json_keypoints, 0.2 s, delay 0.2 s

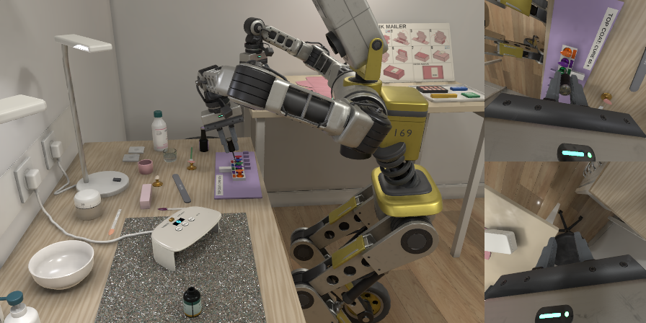R 386 -376 918, 0 0 -100, 50 87 0, 35. L 395 62 844, -25 -5 -97, 94 22 -25, 18. Base. Camera 199 1172 1314, 13 -90 -42, -99 -15 0
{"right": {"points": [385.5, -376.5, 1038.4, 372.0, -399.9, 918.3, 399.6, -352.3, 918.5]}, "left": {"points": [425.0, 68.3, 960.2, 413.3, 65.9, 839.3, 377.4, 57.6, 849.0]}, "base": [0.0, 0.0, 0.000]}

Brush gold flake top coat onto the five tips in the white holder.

{"right": {"points": [385.5, -376.5, 1038.4, 372.1, -399.9, 918.3, 399.6, -352.4, 918.5]}, "left": {"points": [425.8, 72.5, 955.2, 405.1, 68.1, 836.7, 386.3, 63.7, 841.8]}, "base": [0.1, 0.0, 0.000]}
